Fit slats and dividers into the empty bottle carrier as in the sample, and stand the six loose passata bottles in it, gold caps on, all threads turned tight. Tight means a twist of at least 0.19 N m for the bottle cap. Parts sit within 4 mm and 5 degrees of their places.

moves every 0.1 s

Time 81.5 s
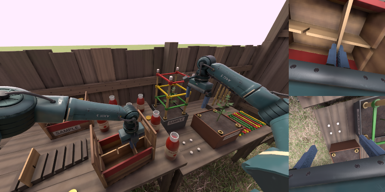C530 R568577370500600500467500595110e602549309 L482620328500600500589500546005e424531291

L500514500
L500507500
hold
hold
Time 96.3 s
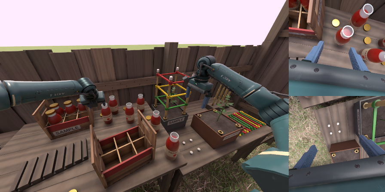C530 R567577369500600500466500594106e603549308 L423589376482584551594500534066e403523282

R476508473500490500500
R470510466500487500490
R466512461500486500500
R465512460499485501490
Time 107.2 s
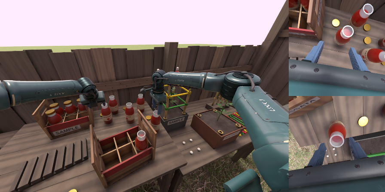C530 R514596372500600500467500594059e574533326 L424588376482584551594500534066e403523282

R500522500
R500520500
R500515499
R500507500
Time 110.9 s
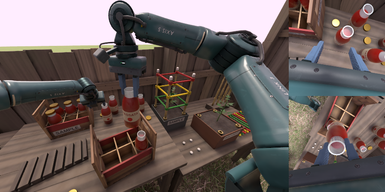C530 R481543328499600501406499534038e553508322 L424589376482584551594500534066e403523282

R478505472500484500500e481499500
R489511486500492500500e491503502
R497508496e498504502
Re500501500
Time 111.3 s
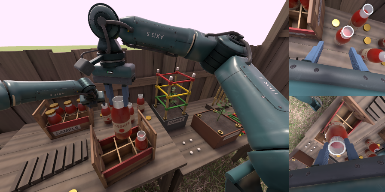C530 R474546320499600501402499518038e547509323 L424589376482584551594500534066e403523281

R500498500500500500500
hold
R501499500
R501509500
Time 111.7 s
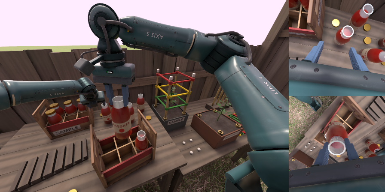C530 R474546320499600501402499518038e548509323 L424588376482584551594500534066e403523282

R500521499
R500536499
R500545499
R501547498499500499500e501519508
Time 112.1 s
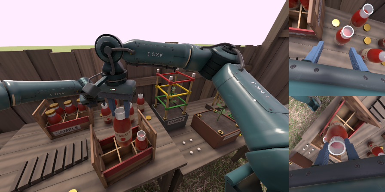C530 R474561320499600501402499518038e549516326 L424588376482584551594500534066e403523282

R501543499e500517506
R501532499e500513504
R500521499e500510503
R500514500e498506502
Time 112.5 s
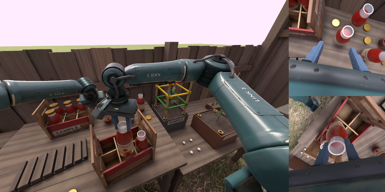C530 R474577320500600500402500518038e549522328 L424588376482584551594500534066e403523281

R500514499
R500516499
R500520500
R501528500
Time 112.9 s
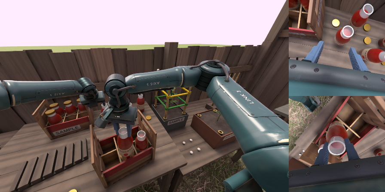C530 R474585320500600500402500518038e549526329 L423588376482584551594500534066e403523282

R500534499
R501530499
R500520499
R500512500
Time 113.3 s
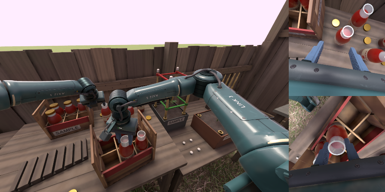C530 R474598320500600500402500518038e548533331 L424589376482584551594500534066e403523281

R500508500
R500504500
hold
hold
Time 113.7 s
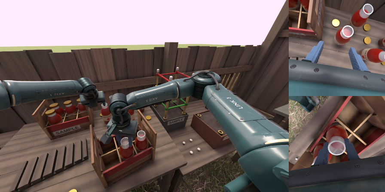C530 R474601320500600500402500518038e547534331 L423588376482584552594500534066e403523282

R500502500500500500515
hold
hold
hold
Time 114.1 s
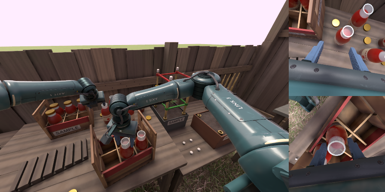C530 R474601320500600500402500518053e547534331 L424589376482584551594500534066e403523282

R501498499 L500498500
R500489499499503500500 L499490498
R500477500498508501500 L496482494499499500500
R500463500496515501500e507482497 L485484479496496499500
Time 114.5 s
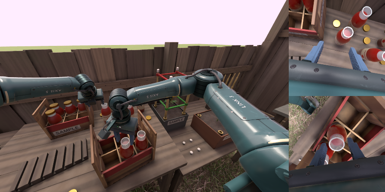C530 R474595320499600498404499526053e548532331 L422584374481584550594500535066e402521280

R499453500494521502500e510479496 L475490464493492497500
R497451506493526503500e511479495 L469493456492490496500
R497456515493528504503 L468494454492490496500
R496468530493529505500 L468495454491491495500
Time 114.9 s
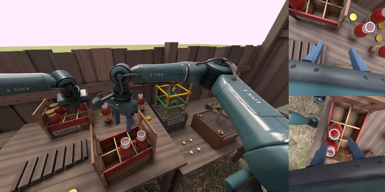C530 R473575324491599490421499561056e553524329 L409581356480590538588500547066e391516270

R495481542493529506505 L468495454491490495500e475491468
R495492550494527506500 L468495454492490495500
R495498553495526506500 L469494454492490495500
R495501554497525507500 L469494453492490494500
